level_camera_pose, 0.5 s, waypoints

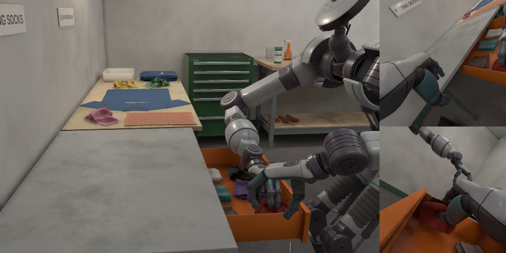R 299 643 1121, 6 75 -66, 6 -67 -74, 10, tips 24 44 152, 30 75 154, 6 73 154. L 227 492 852, -18 98 10, 87 20 -45, 64, tips 21 -16 153, 30 -100 155, 6 -100 155. Base. Camera 1394, 0 30 95, 100 -1 0
R575661530506575434506433426010t500500500i500500500m500500500 L557623463482598510587520455064t500500500i500500500m500500500 B500500500

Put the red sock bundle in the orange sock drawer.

R575666533505581442507442419000t499508498i500495499m500497499
